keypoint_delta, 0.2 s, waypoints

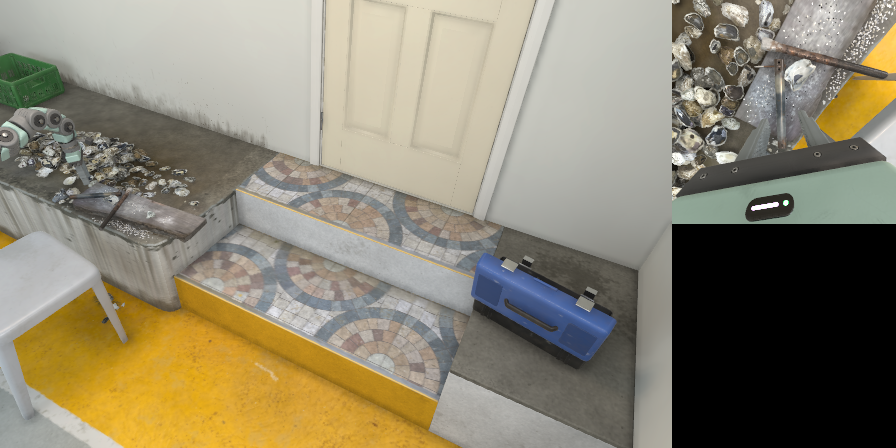R -1008 1177 1643, 9 100 3, 36 -1 -93, 49. Base. Camera 1734, 3 64 76, 100 -4 0

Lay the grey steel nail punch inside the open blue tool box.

R501512506513499503495501498 B500500500
